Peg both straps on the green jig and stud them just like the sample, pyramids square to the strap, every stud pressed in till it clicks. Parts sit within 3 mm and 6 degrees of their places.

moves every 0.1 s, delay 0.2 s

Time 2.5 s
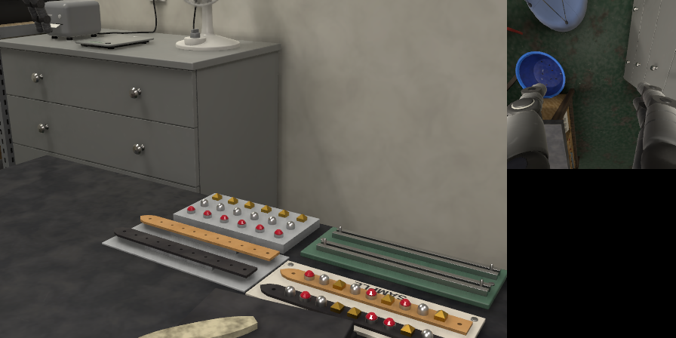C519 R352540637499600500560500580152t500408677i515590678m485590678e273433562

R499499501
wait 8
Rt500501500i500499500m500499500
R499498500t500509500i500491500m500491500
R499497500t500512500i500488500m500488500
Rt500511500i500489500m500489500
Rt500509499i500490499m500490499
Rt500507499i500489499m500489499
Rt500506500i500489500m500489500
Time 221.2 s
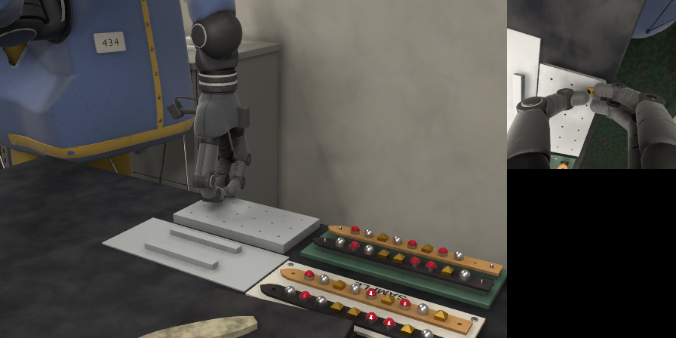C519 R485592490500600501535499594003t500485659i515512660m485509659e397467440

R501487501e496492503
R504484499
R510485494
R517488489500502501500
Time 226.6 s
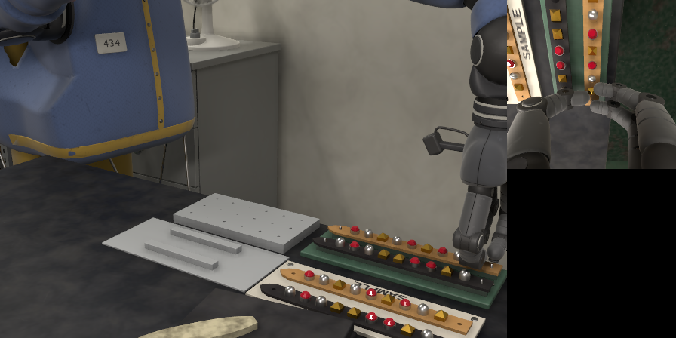C519 R571590429500600500559500581003t500486659i515512661m485509659e469483469

R499499501500505500500t500501500i500499499
Rt500499500i500501500m500501500
Rt500497500i500502500m500503500
Rt500496500i500504500m500504500
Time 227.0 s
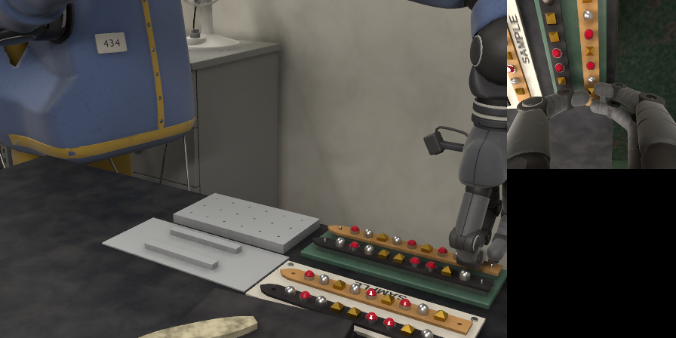C519 R571590428500600500564500577002t500486659i515513661m485509659e469484469

Rt500496500i500505500m500507500
Ri500503500
Rm500504501
R500497502i500500499
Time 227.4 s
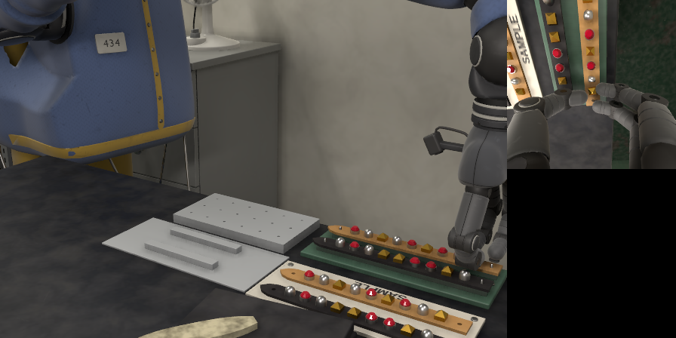C519 R571590428500600500564500577011t500482659i515517661m485514659e469484469

R500494502
R500491503
R501492508
R501495513
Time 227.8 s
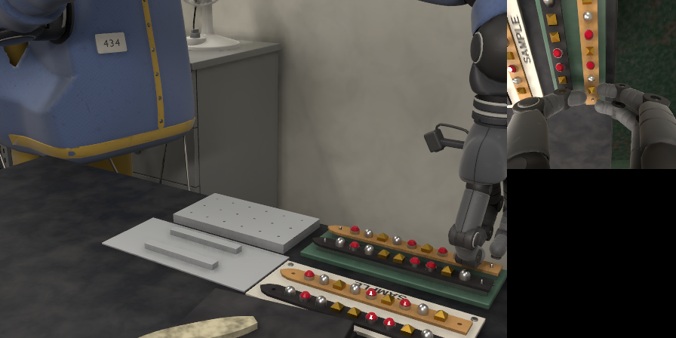C519 R571589429500600500564500577013t500481659i515517660m485516660e469483469

R500501510
R499506504
R497512499
R495516496
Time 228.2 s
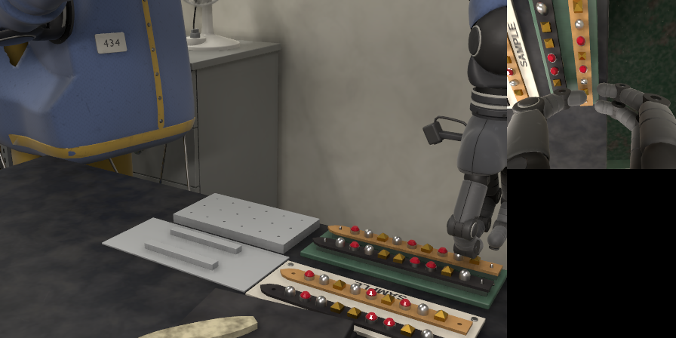C519 R571588432500600500564500577013t500481659i515517660m485516660e468482469

R496515497
hold
Rt500493508
Rt500492509
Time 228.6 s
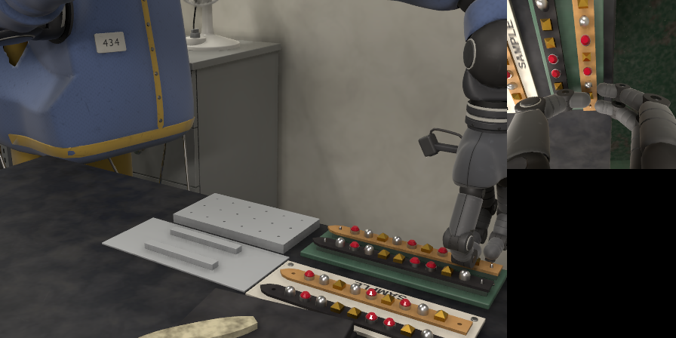C519 R570591431500600500564500577007t500487651i515517660m485516660e467484467

R500506502t500490511
R503497505t500489512
R505487508t500488513e507494509
R501485508t500488511
R494486505t500487506i500504500m500505500
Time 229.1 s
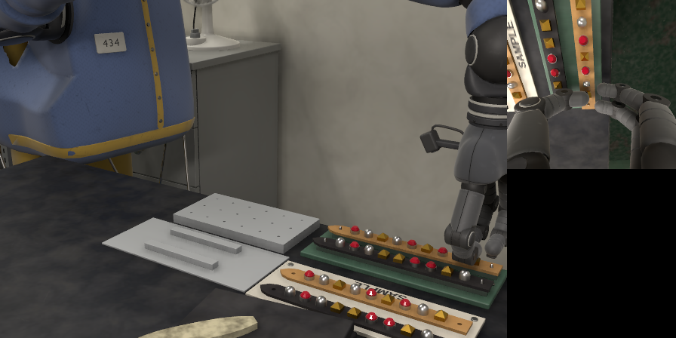C519 R571589432500600500564500577011t500483657i515517660m485516660e468484468

R488484504500499500500t500489498i500512500m500513500
R483482506500498500500t500488496i500520505m500521505
R474477510500497500500t500490500i500518506m500518506
R465471512500496500500
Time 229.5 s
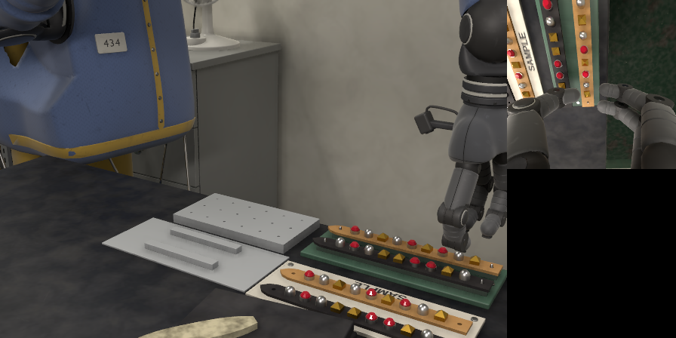C519 R568584433500600500563500578033t500468664i515524660m485524660e465478467

R462468513500496500500t500497502e461472486
R463469513501496500500e466466495
R470474511501497501500e474472499
R476479509501498501500e480483498
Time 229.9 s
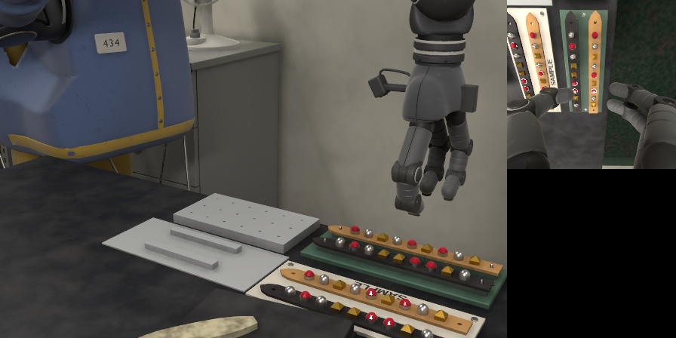C519 R553572439501600499559500581056t500460665i515538666m485538666e447466460

R483486507501498501500
R488490504
R493493503500499501500
R496495503
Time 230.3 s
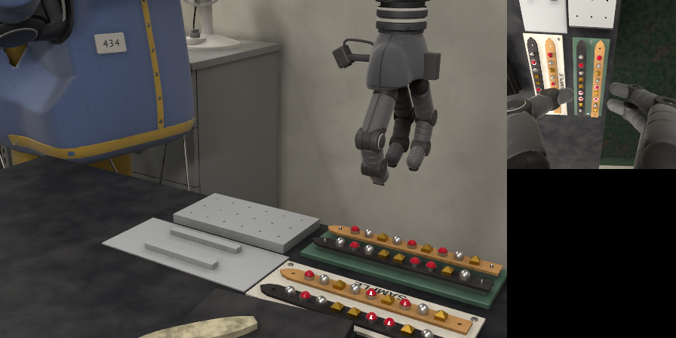C519 R544564442501600500556500583056t500460665i515539666m485538666e436456459

R498497502
hold
hold
hold
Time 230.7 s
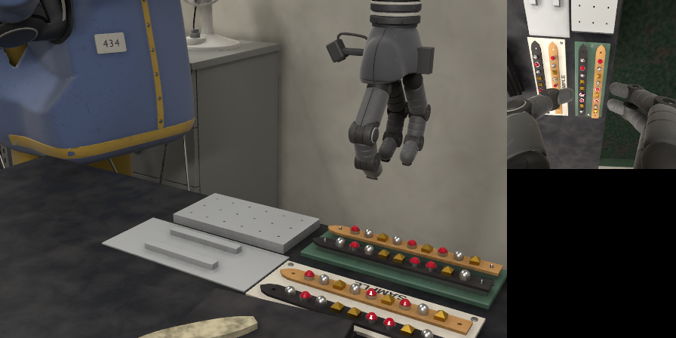C519 R542563442500600500555500583056t500460665i515539666m485538666e434454459

hold
R506503499t500509494i500492494m500492494
R514509495t500512494i500488494m500488494
R523517491500501500500i500489495m500489495
R530522488i500492498m500492498
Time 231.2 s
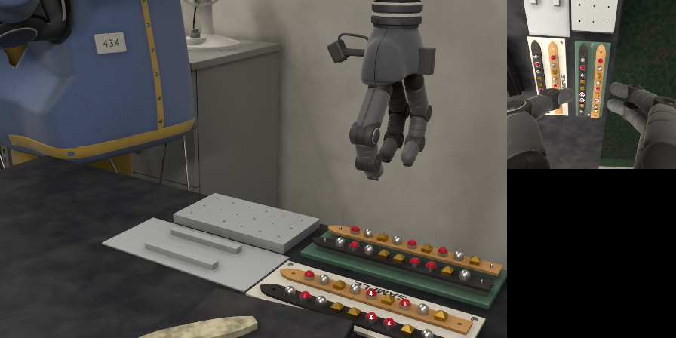C519 R543563442500600500555500583053t500462664i515537665m485537665e435455459

R532523486500501500500i500488500m500488500
R532523486t500502500i500495500m500495500
R532523486499502499500t500504500i500495500m500495500e539527515
R531522487t500506501i500496500m500496500
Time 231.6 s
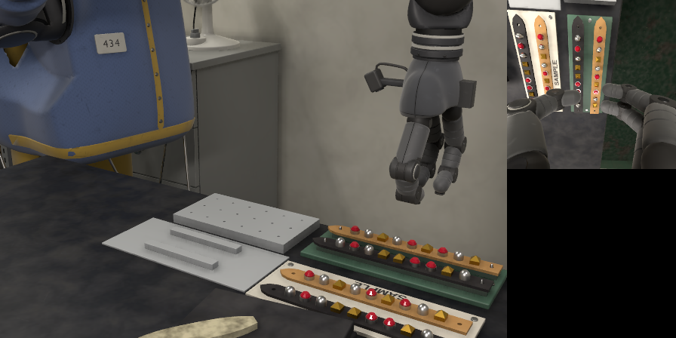C519 R555573436499600501556500583030t500472658i515524660m485524660e450464463

R526518490t500504500
R520515492499501499500t500504500
R514509494t500504500
R510506497t500501499i500499499m500499499
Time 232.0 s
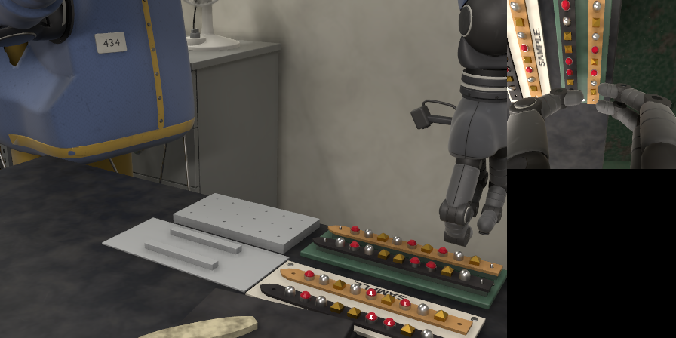C519 R568583430499600501558500582019t500477659i515518660m485518660e466475470

R506503498t500502499i500498499m500498499
R503501500t500502500i500500499m500501500
R501499501i500501500m500501500
R500499501
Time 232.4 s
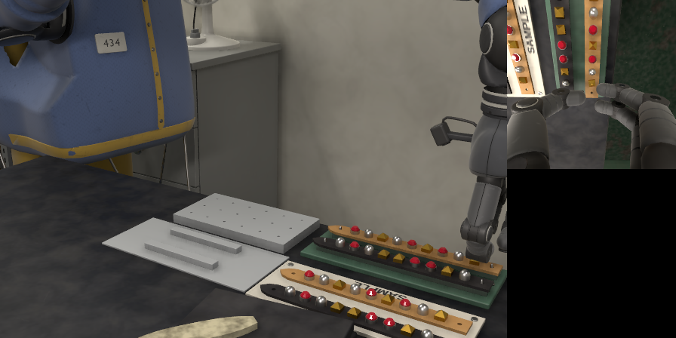C519 R573587427500600501558499581015t500479658i515516660m485516660e472481473

hold
hold
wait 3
R494498506500499500500
R488499510500497500500
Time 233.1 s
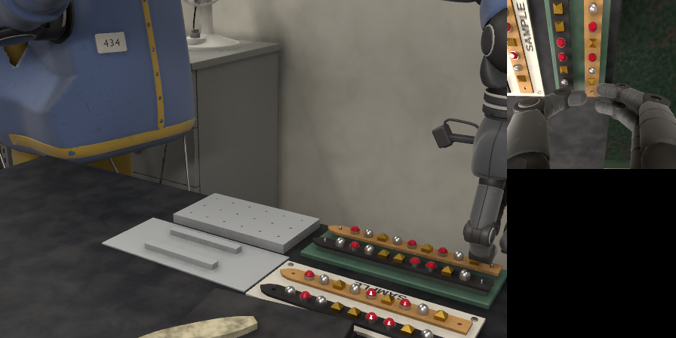C519 R574587427500600500558500581013t500481659i515517660m485517660e472481473

R486499509499496500500
R489501507500496500500
R495504505
R498506502
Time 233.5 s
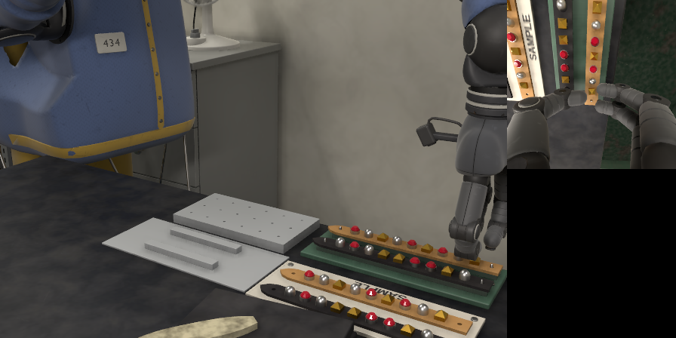C519 R569587430500600500555500584013t500481659i515517660m485517660e466478469

R499506502
R499504501
R500502501
hold
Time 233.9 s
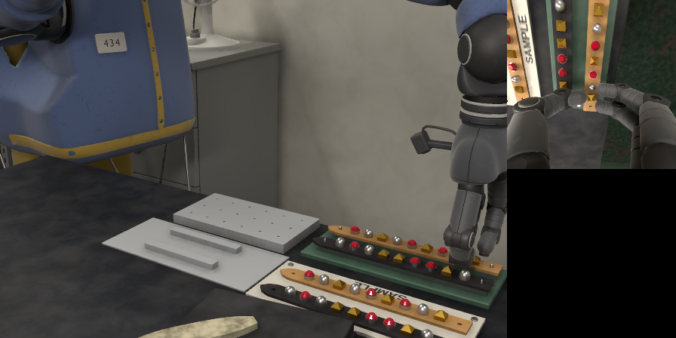C519 R568590431500600500554500584013t500481659i515517660m485517660e465478467

R500499502
Rt500504500i500496500m500496500
Rt500505500m500495500
Ri500495500
Rt500504500i500495500m500495500
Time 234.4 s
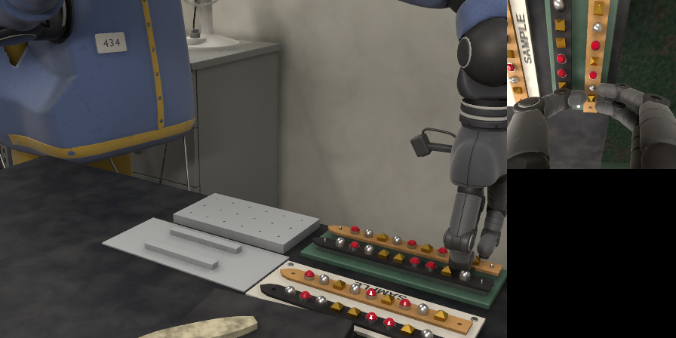C519 R568591431500600500554500584012t500482659i515517660m485517660e465479467

Rt500499500i500500501m500499500
Rt500502498i500499499m500498499
Rt500504496i500497497m500496497
Rt500506496i500496497m500495497
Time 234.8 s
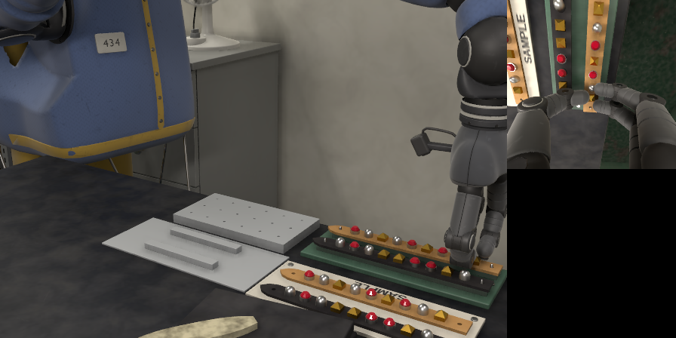C519 R568590431500600500554500584006t500485660i515513661m485513661e465479467

hold
Ri500495498
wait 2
Rt500510494i500492496m500491495
Rt500516490i500487493m500486492
R499499501500503500500t500517489i500486492m500485492
R499499501499506500500t500514492i500486492
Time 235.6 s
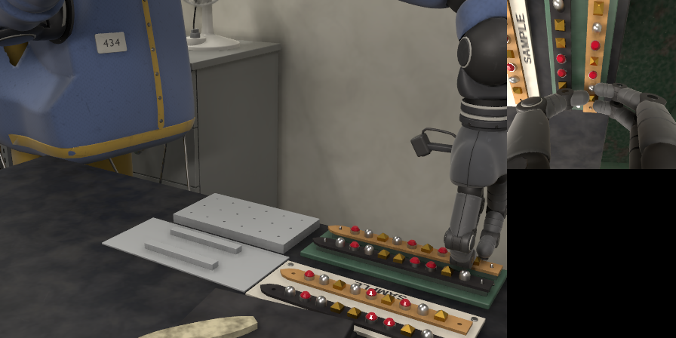C519 R568591431500600500554500584006t500485659i515513660m485513660e465479467

R499500501500506501500t500507497i500487493m500493497
R499500500500506500500t500506498i500488494m500493498
R499500500500504500500t500507497i500487494m500492498
Rt500508497m500491497
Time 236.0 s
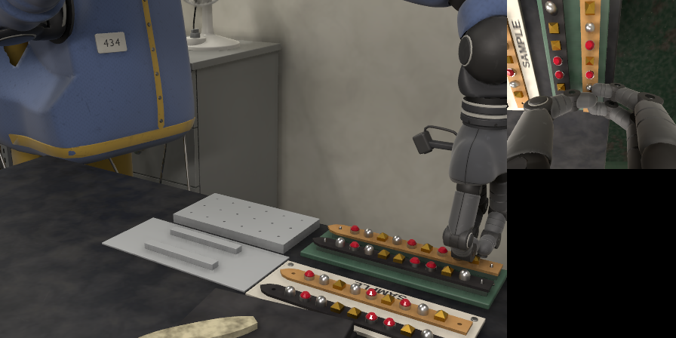C519 R569590431500600500560500580000t500496652i515509658m485505655e465480467

Rt500509496i500486493m500490496
Rt500509495
Ri500486492
Rt500509494m500489495
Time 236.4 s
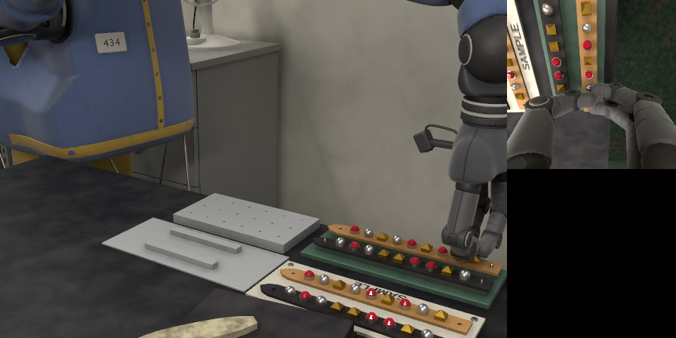C519 R569590431500600500562500578000t500497654i515508660m485505657e465480467

Rt500509495
Rt500503498i500491495m500495498
Rt500492502i500502498m500506501
Rt500484505i500509500m500513503
Rt500484505i500511500m500514503
Rt500487505i500510501m500512503
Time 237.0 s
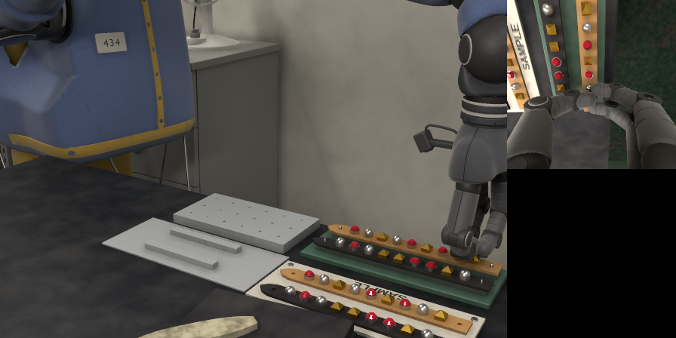C519 R569590431500600500562500578000t500494654i515510659m485506657e465480467

Ri500504501m500508502
Rt500498500m500503501
Rm500500501
Ri500499500
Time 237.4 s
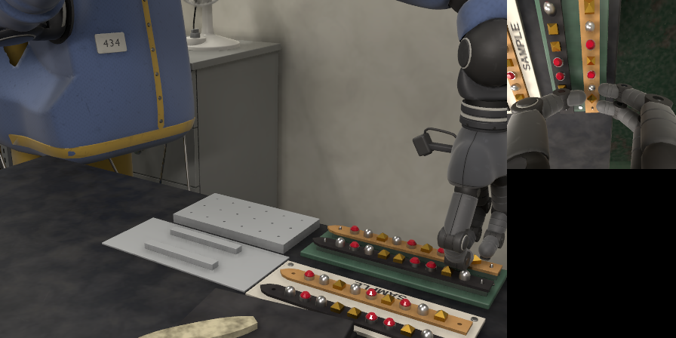C519 R568591431500600500562500578018t500480659i515520660m485520660e465480467

Rm500498500
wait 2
R499498503500499500500
R499498505500497500500
R500499505500497500500
R502499504500498500500
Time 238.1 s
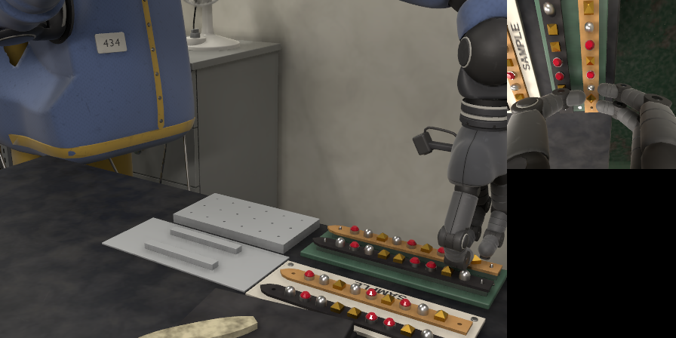C519 R568591431500600500562500579017t500479658i515519660m485518660e465480467

R503499502
R504498500
R504499499
R504499498
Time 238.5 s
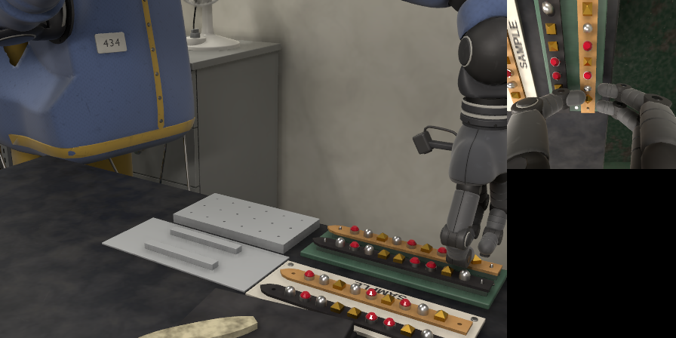C519 R569591432500600501559500581017t500479658i515519660m485518660e466480468

R504498497
R503498497
R501498497t500502499i500498499m500498499
R500499497t500504498i500497498m500496498
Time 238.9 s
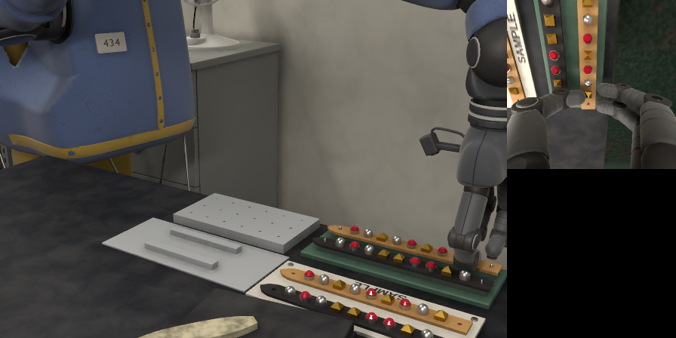C519 R571591431500600501559500581017t500479658i515519660m485518660e468481469

R499499498t500506498i500495498m500495498
Rt500505498m500496498
Rt500503499m500497499
R500498501t500497503i500503502m500503502
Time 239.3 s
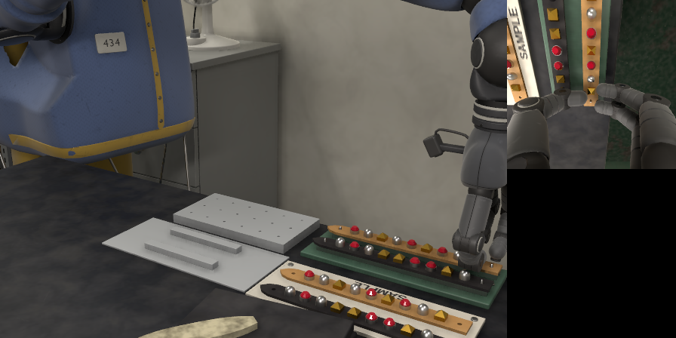C519 R571591429500600501559500581010t500483657i515516659m485515659e469482470

Rt500496503i500503502
hold
Rt500504501i500496501m500496501
Rt500506500m500495500
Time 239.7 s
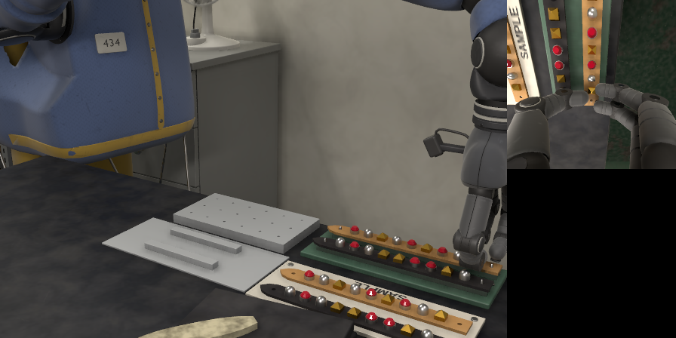C519 R571591429500600501559500581010t500483658i515516659m485515660e469482470

Ri500495500m500495500
Rt500505500i500495500m500494500
Rt500499499i500499499
Rt500501498i500498498m500499499
